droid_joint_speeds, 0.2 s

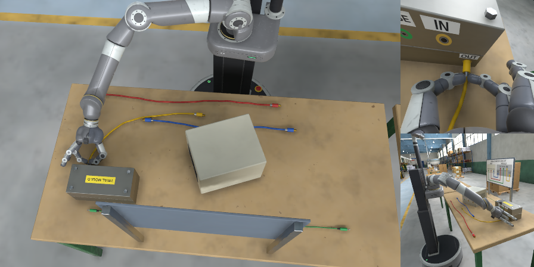R joints 74 79 42 68 7 18 -8, 687 -536 882, 75 -5 -66, 9 -98 17, 2, tips 0 -15 159, 30 95 176, 0 10 162, -30 95 176. Torso joints 848. Base. Camera 1115 95 2408, -39 -10 -91, -19 98 -3

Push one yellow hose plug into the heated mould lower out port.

[0.04, 0.00, 0.01, 0.03, 0.00, 0.00, -0.02, 1.00, 0.000, 0.000, 0.000, 0.000, 0.000, 0.000, 0.000, 0.000, 0.000, 0.000, 0.000, 0.000, 0.000, 0.000, 0.000, 0.00]
